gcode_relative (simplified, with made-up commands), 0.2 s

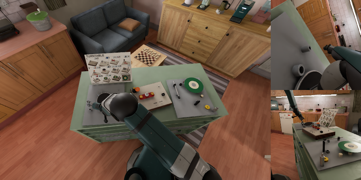R 165 647 57, 38 23 -90, -31 94 11, 96, tips 14 -3 125, 27 143 97, 4 153 102. Base. Head 32 58. Camera -2 210 903, 45 28 -85, 53 -85 0

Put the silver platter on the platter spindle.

G91 G1 X-3.8 Y1.3 Z-0.5 A-0.1 B0.1 C0.3 S96.0
M100 (thumb) 0.1 -1.2 0.0
